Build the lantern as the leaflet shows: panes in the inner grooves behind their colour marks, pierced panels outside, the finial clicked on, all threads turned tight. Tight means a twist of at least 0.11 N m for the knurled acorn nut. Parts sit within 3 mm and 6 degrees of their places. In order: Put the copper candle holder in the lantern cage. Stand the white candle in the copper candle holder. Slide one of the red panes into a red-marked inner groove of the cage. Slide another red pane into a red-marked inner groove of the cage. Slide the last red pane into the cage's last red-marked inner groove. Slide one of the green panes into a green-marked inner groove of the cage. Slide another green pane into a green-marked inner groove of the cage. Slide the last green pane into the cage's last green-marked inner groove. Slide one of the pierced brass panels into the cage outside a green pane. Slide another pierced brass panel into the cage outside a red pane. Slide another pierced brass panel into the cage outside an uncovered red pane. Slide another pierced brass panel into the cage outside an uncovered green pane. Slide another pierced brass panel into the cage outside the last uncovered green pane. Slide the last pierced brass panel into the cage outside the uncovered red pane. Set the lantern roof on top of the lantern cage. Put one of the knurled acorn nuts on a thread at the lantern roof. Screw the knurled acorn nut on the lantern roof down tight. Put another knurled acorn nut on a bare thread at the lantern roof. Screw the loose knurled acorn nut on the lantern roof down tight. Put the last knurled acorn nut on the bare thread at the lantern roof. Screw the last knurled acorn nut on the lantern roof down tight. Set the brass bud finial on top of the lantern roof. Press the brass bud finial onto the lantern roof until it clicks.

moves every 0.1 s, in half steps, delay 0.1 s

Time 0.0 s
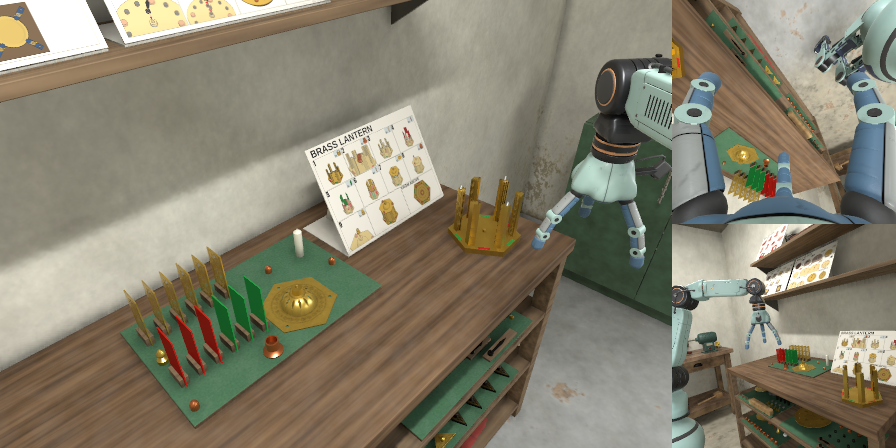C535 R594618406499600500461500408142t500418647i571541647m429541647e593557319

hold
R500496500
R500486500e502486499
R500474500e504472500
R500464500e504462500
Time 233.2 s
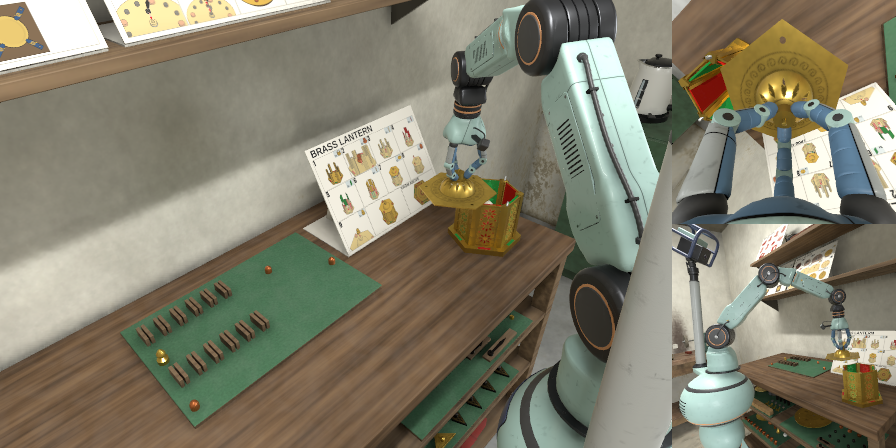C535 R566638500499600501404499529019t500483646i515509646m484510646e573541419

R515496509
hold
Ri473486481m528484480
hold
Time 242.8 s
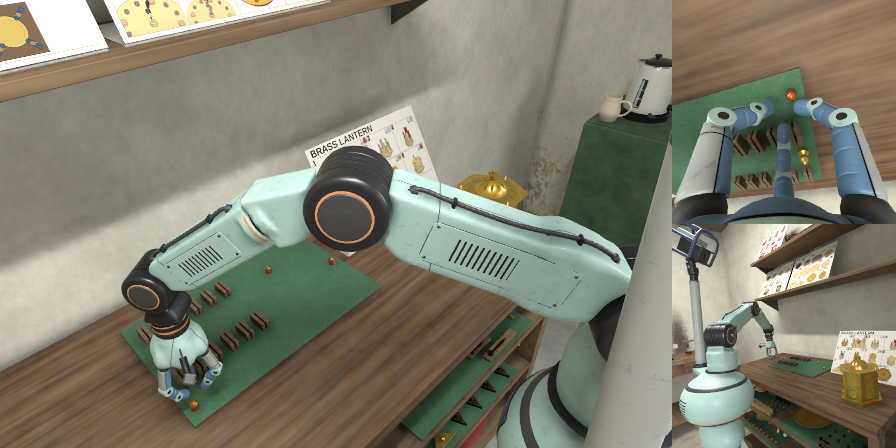C535 R421679382501600500400501504027t500479647i519511647m482511647e498574370

R491528495499500503500
R498514501
hold
hold
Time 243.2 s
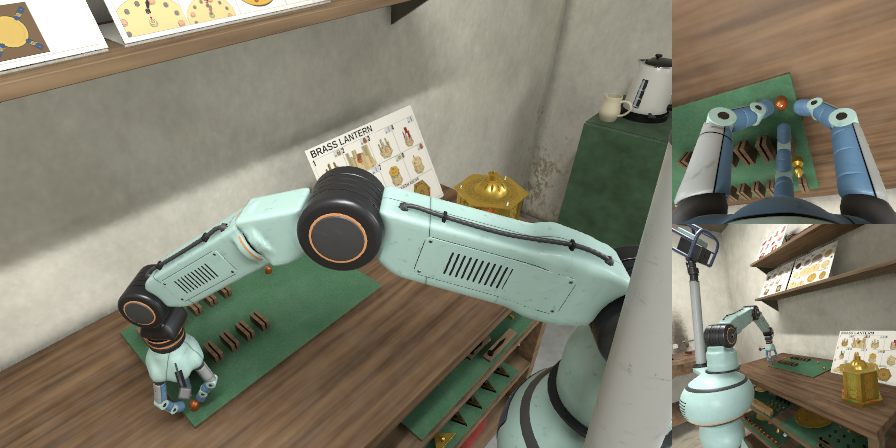C535 R419684381500600500400500504027t500479647i519511647m482511647e496580369

hold
R502506499
R504512498
R504520498
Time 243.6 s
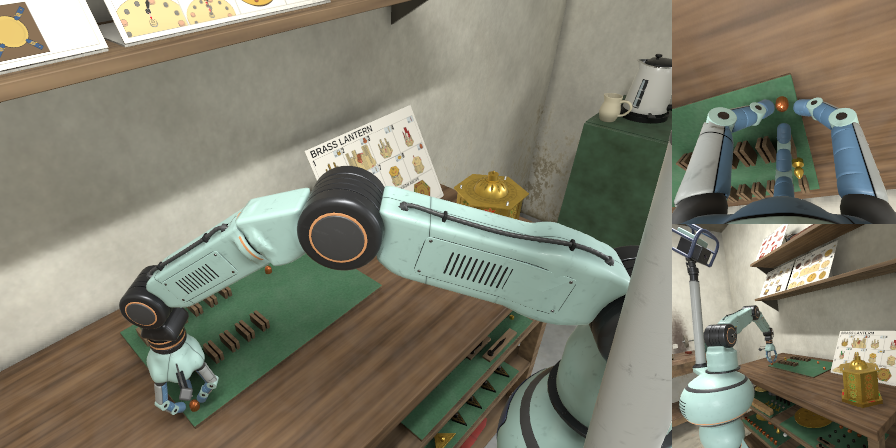C535 R420685381500600500400500504027t500479647i519511647m482511647e496580370

R503524501t500505500i495497500m505497500
R503520501
R500516500t500505500i495497500m505497500
Rt500505500i495497500m505497500
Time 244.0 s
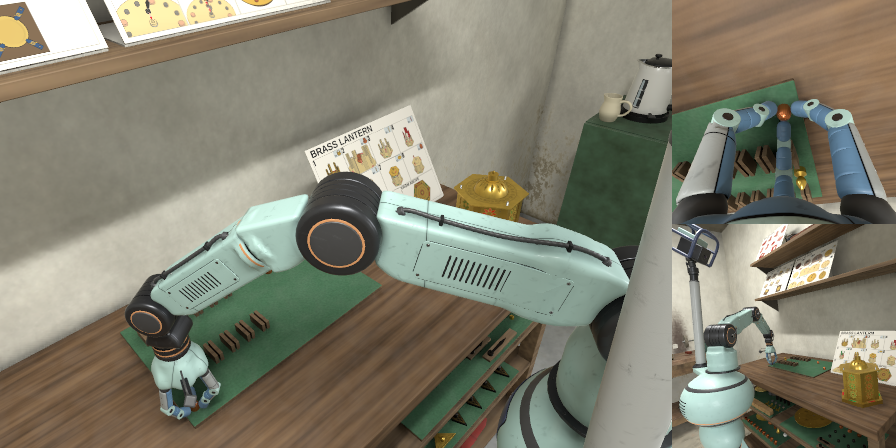C535 R420689381500600500400500504018t500483647i515509647m485508647e495582370

Rt500505500i495497500m503499500
Rt500501499i498499499m502499499
R500502500t500506497i492496495m508495495
Rt500510494i487492491m514491491
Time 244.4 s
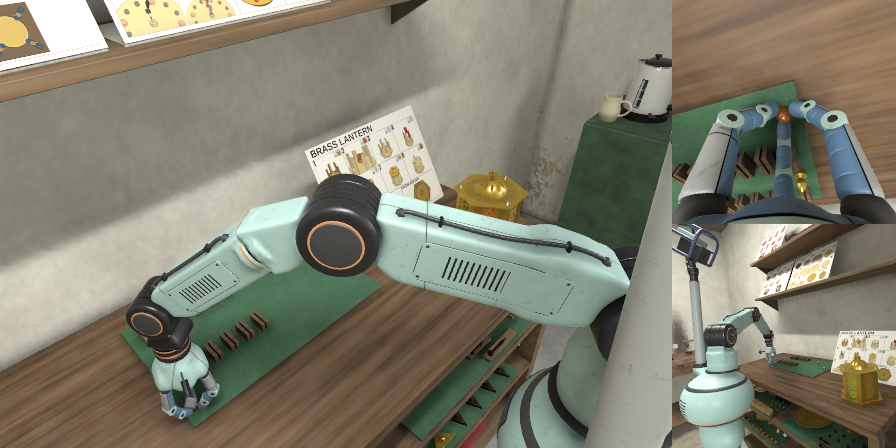C535 R420690381500600500400500504015t500484647i513507648m486508647e495583370

Rt500514493i483490489m518490489
Ri484491490m517491490
R500498500t500513494
R500486500m516490490
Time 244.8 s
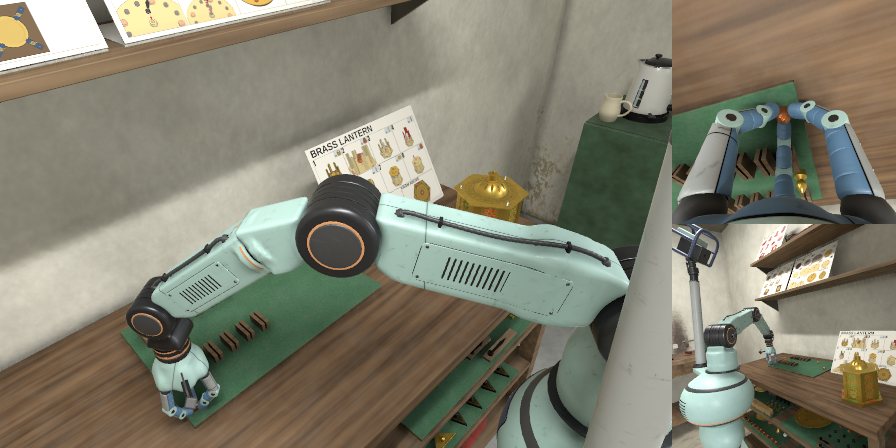C535 R420690381500600500400500504012t500485646i512507646m488507646e495583370

R500474500
R500470500
R500472500
R502482499
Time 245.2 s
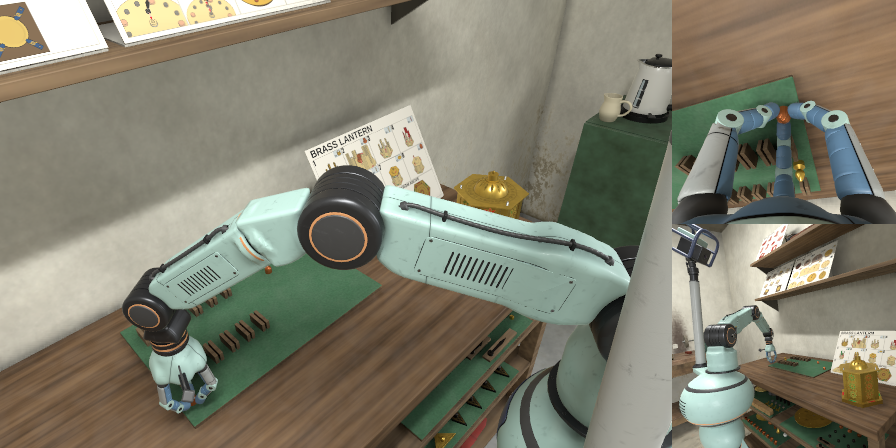C535 R420685381499600500400499504012t500485646i512507646m487507646e496580370

hold
hold
hold
R510498507500498500500
R524494516500496500500
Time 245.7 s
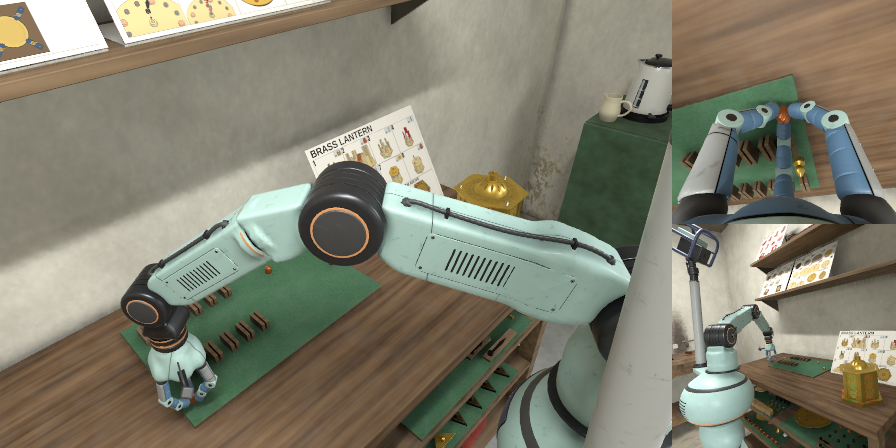C535 R420683381500600500400500504012t500485646i512507646m487507646e496578370

R546488530500492500500
R564484542500488500500
R579482550500486500500
R587480554502486499500i485490491
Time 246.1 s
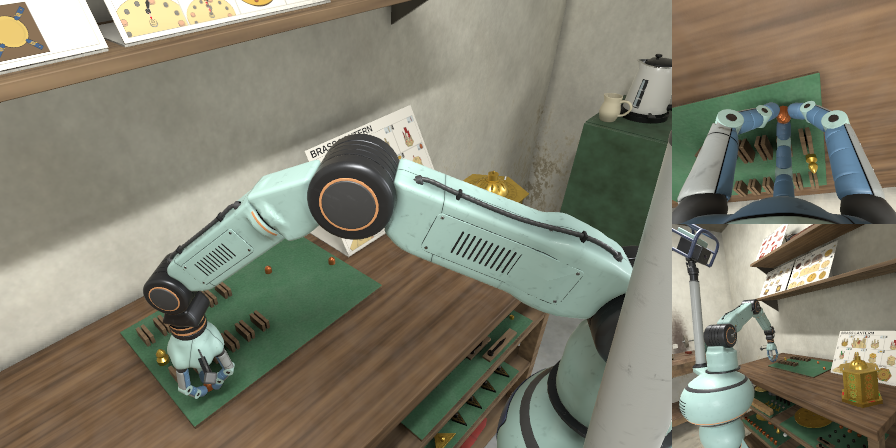C535 R430681387499600500400499498012t500485646i512507646m487507646e501569373

R590480556501486497500
R590480556499484498500
R590480556499484498500
R590480556499484498500
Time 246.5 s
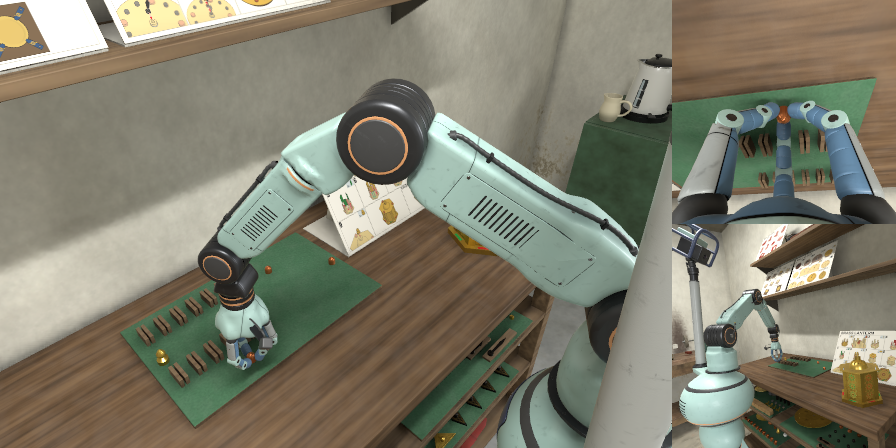C535 R449677399499600500401499487012t500485646i512507646m487507646e511555380

R590480556501484497500
R589480557501484497500
R589480557499484498500
R589480557499486498500
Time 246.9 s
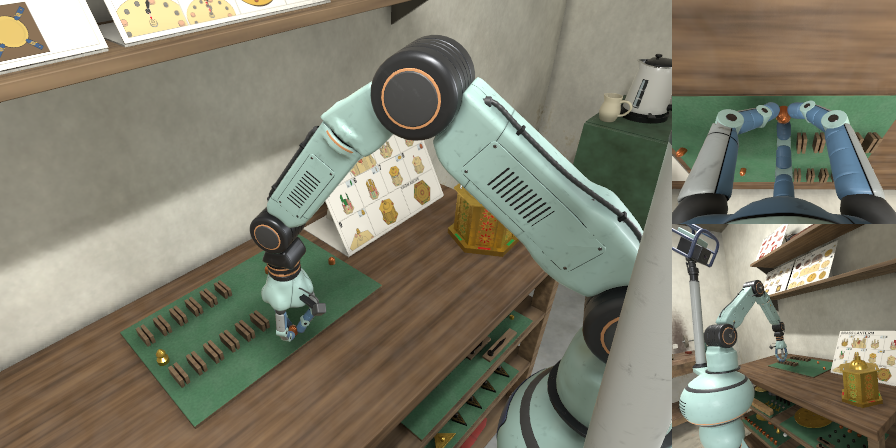C535 R469673412499600500403499475012t500485646i512507646m487507646e522545387

R589480557502486499500
R588480555502484499500
R590480556501484497500
R590480556499486498500
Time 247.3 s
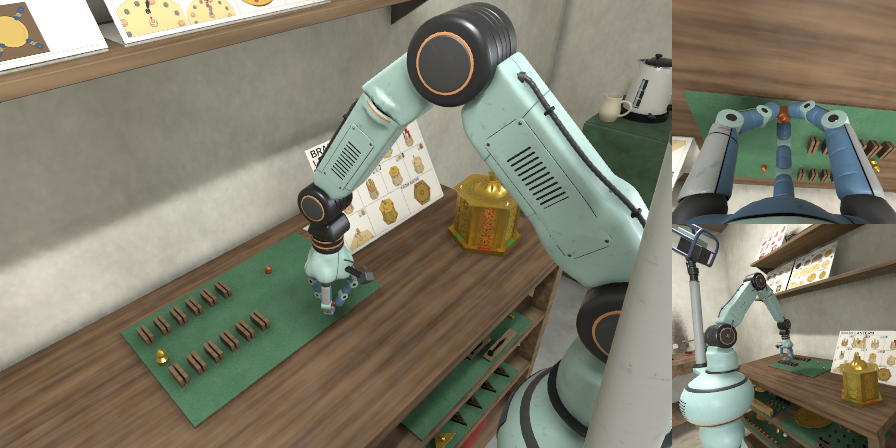C535 R488668425499600500407499464012t500485646i512507646m487507646e533538392

R588480555499486498500
R589480557501484497500
R589480557501484497500
R590480556501484497500
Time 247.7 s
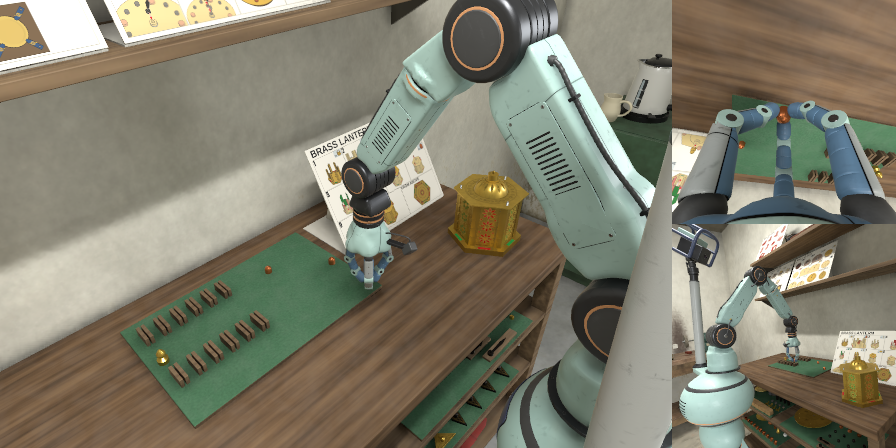C535 R508664437499600500412499453012t500485646i512507646m487507646e545533396

R589480557502484499500
R587480558500486500500
R588482555499486498500
R588482555501484497500t500513493i486491492m516490490
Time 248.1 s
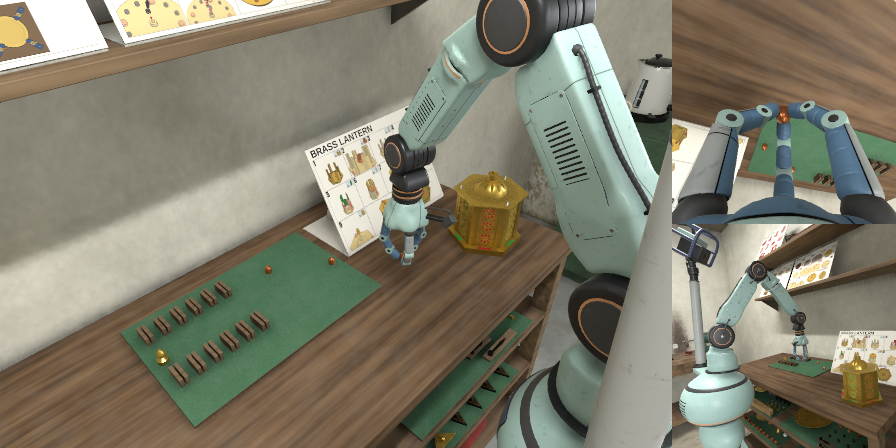C535 R528659450499600500418499443012t500485646i512507646m487507646e555531400

R589480557501484497500
R589480557501486497500
R589480559502486499500
R589480557500484500500
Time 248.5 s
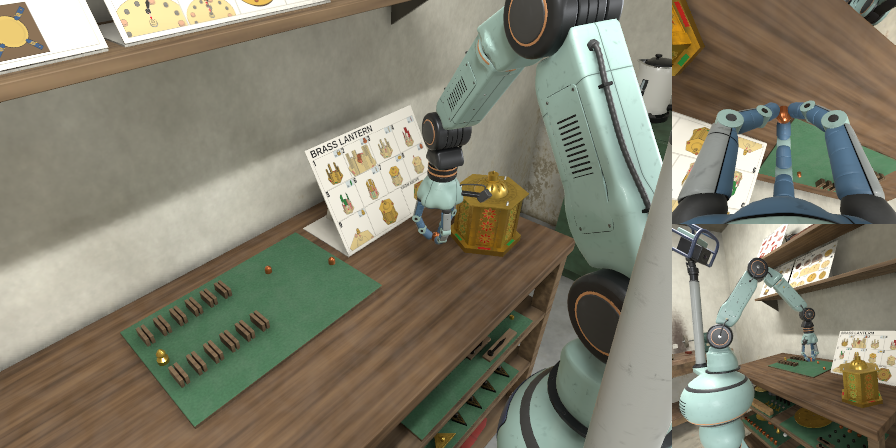C535 R547655463500600500425500434012t500486646i512507646m487507646e564530404

R589480557499484498500
R589482557501484497500
R589482557501484497500
R588480555500486500500
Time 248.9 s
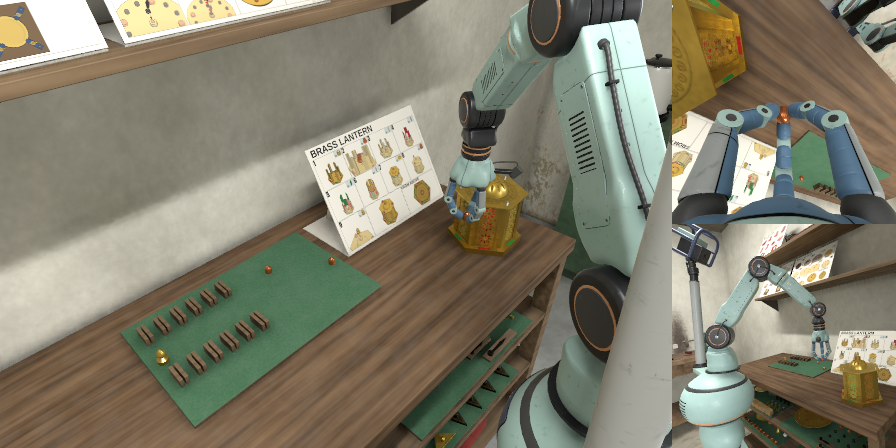C535 R567651475499600500434499425012t500486646i512507646m487507646e573532409

R588480555500486500500
R585482554501486497500
R568488546501488497500
R552496534502490499500
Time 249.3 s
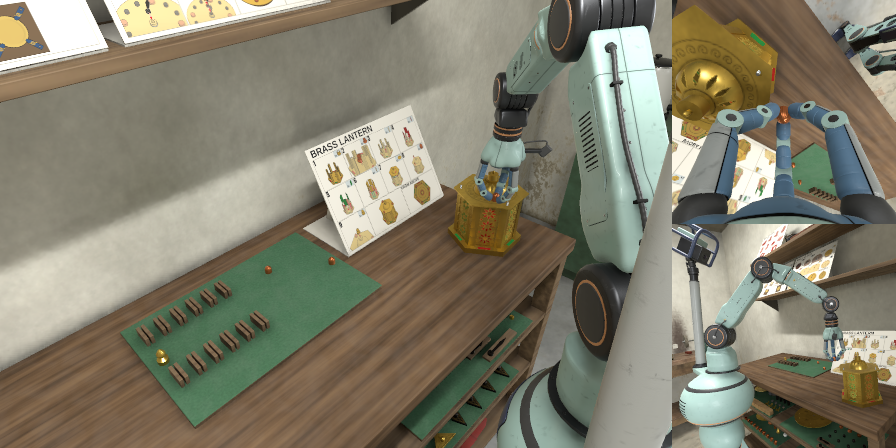C535 R588646489500600499443499418012t500486646i512507646m487506646e583538416

R533510520
R515518509
R503514503
hold
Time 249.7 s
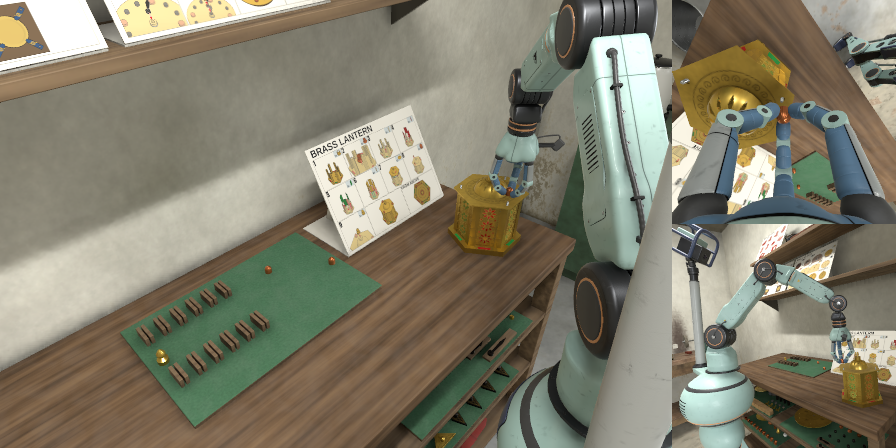C535 R594648493500600500446500416012t500486646i512507646m487506646e586540419

hold
R500500500500498500500
R500500500i486489491m517491490
hold
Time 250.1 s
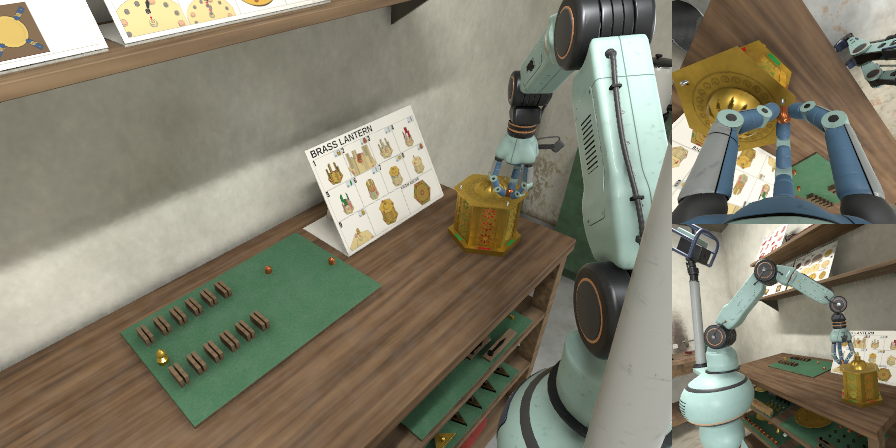C535 R594648493500600500447500415012t500486646i512507646m487506646e586540419

hold
R500504500
R501508502
R503510501
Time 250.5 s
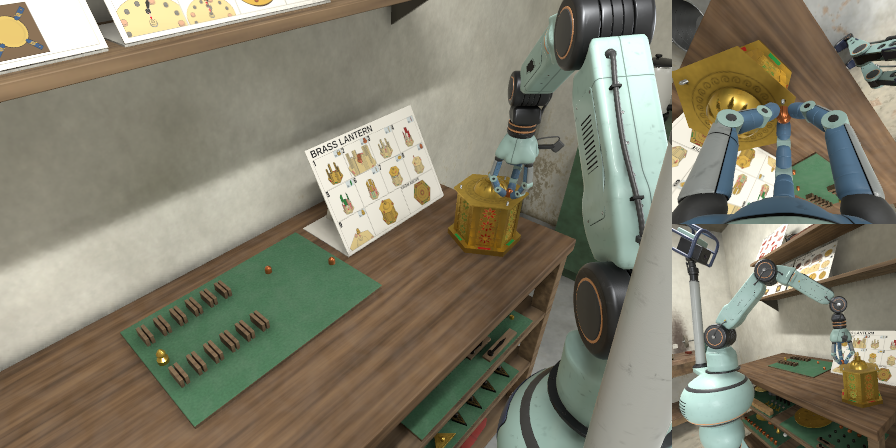C535 R594649493500600500447500415012t500486646i512507646m487507646e586540419

R503510501
R502510499
R500510500
R500508500
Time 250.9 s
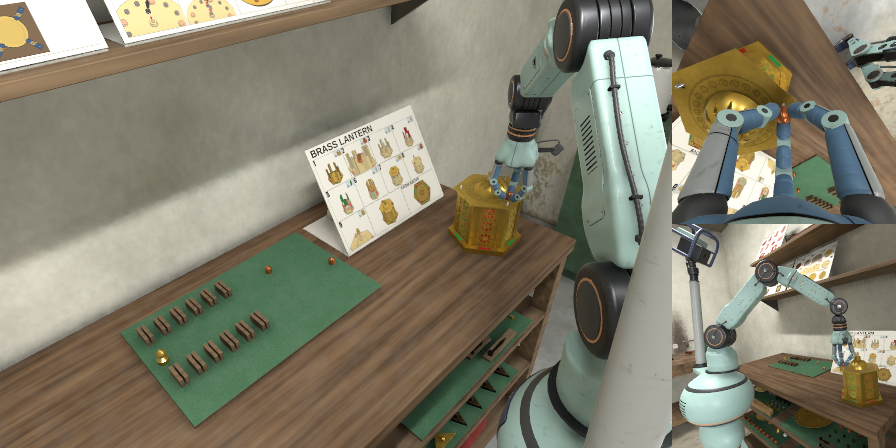C535 R595651493500600500447500415012t500486646i512507646m487507646e586542420

R500508500
R500508500
R500508500
R500506500
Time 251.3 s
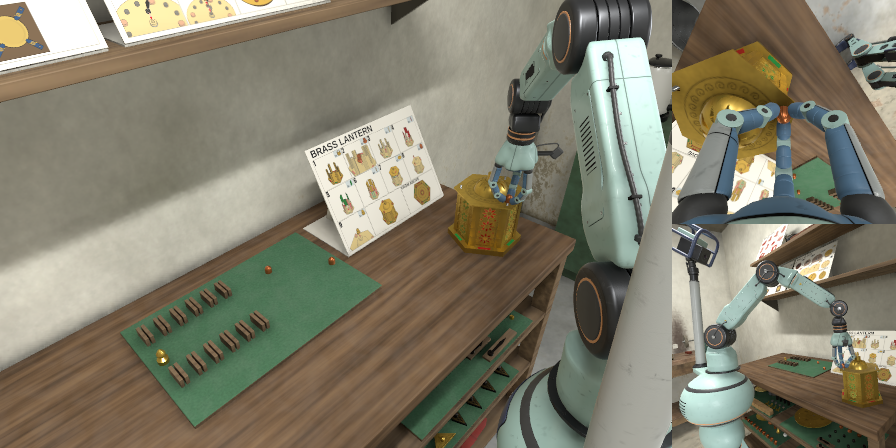C535 R595653493500600500447500415012t500486646i512507646m487507646e586543421

R500506500
R500506500
R500506500
R500504500
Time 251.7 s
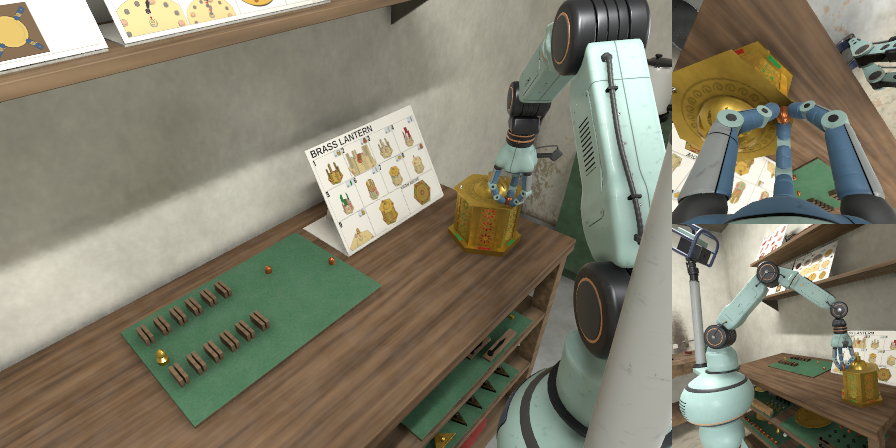C535 R595654493500600500447500415012t500486646i512506646m487507646e586543421

hold
hold
R499504498500548500500t499516491i482488488m521490487
R499504498500596500500t499517491m522489487
R499502498500612500500t499517491i481488488
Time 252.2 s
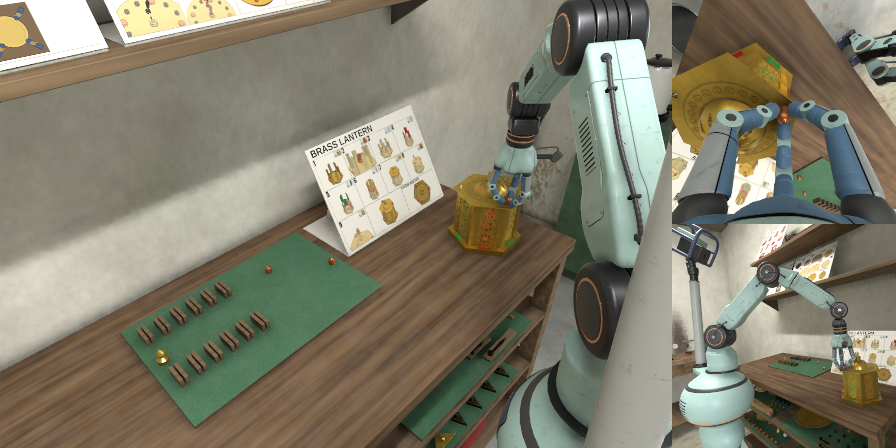C535 R595655493500600500435500424012t500486646i512506646m488507646e586543421

R499502498500614500500t499517491i480489488
R499502498500614500500t499517491i479491488m520486487
R501502497500614500500
R499502498500614500500i478492487m519485486
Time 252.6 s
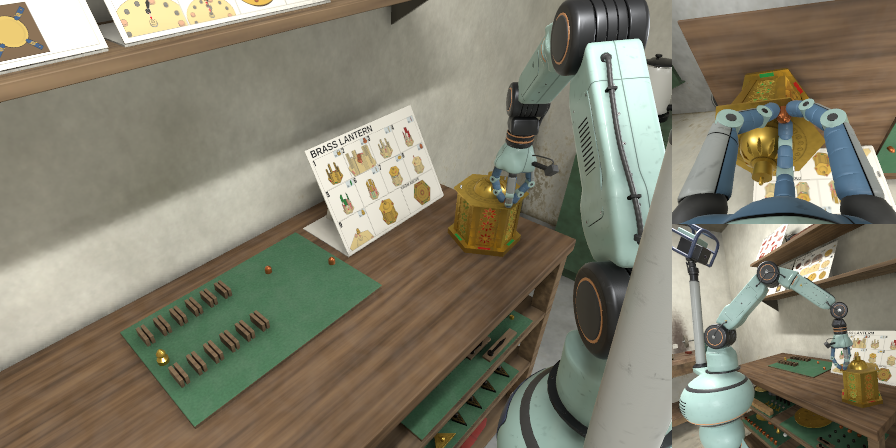C535 R595655493500600500400500508012t500486646i513504646m489508646e586543421

R499502498500614500500
R499502498500612500500
R499502498501614502500
R499502498501612502500
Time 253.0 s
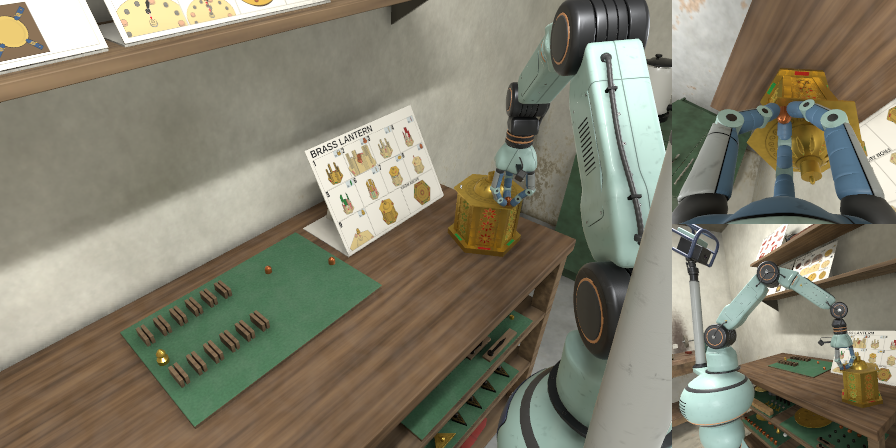C535 R595655493500600500433500574011t500486646i513505646m488508646e586543421

R499502498500614500500
R500502500500614500500
R500502500500614500500i478492487m519485486
R500502500500612500500
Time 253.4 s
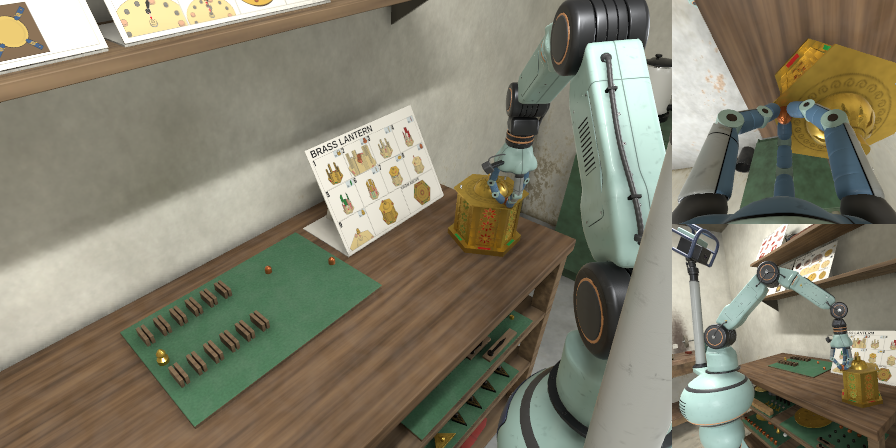C535 R595655493500600500512500599011t500486646i513505646m488508646e586543421

R500502500500612500500
R500502500500612500500
R500502500500614500500
R500502500502614499500
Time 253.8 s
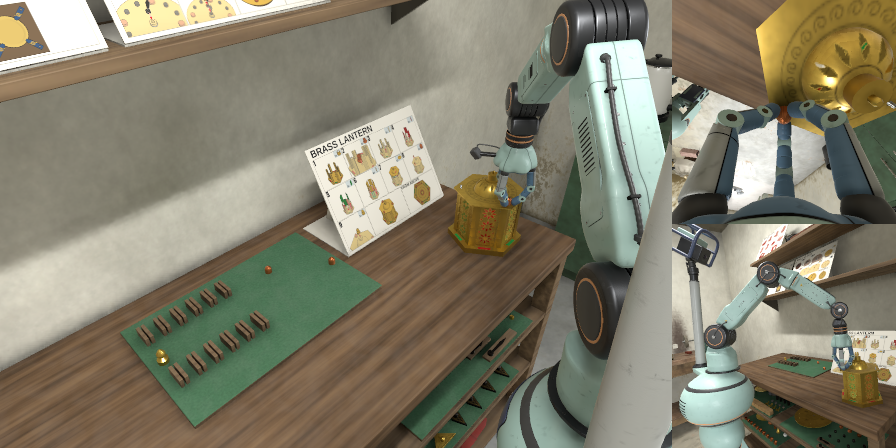C535 R595655493500600500582500557011t500486646i513506646m488507646e586543422

R500502500502612499500i478493487m519485486
R500502500500612500500
R500502500501612502500
R500502500502612499500
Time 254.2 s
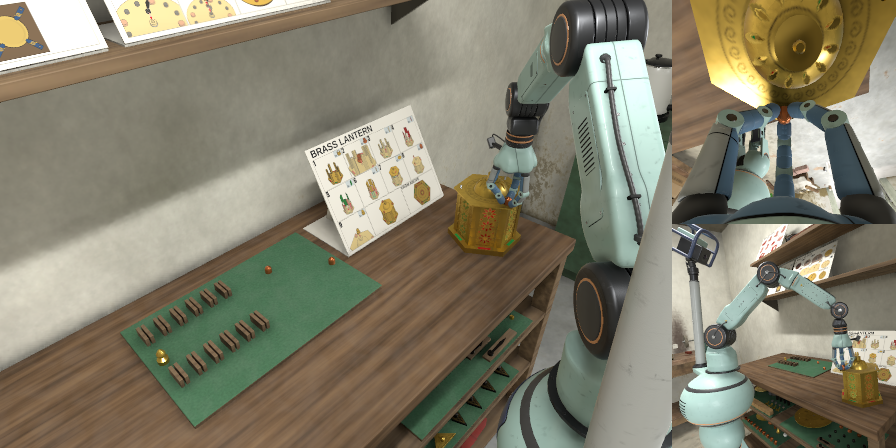C535 R595655493500600500597500475011t500486646i512507646m488507646e586543422

R500502500500612500500
R500502500500614500500
R502502499500606500500t500512494i483493491m515488490
R499500498500564500500t500504498i494498497m505496497
